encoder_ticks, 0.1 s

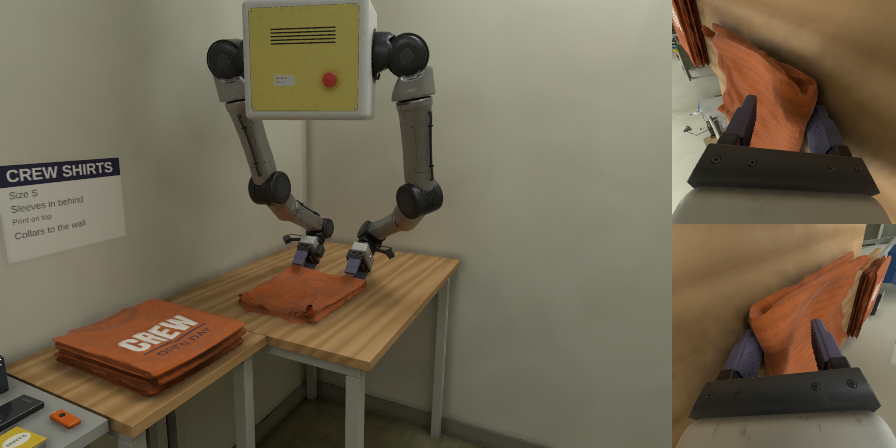R joints 8 10 -43 65 51 -98 -44, 217 -79 819, -73 21 -65, -63 18 76, 62. L joints 11 -9 -16 50 -3 -112 -86, 271 109 819, -73 21 -65, 63 -18 -76, 62. Torso joints 606. Base. Camera -1186 -304 1302, 96 19 -21, 20 -98 1
2133,2157,1562,2789,2626,930,1552,62,2169,1950,1870,2620,2017,770,1066,62,606,0,0,2048

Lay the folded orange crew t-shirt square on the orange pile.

2127,2156,1560,2791,2626,931,1552,62,2157,1954,1871,2632,2018,764,1065,62,606,0,0,2048
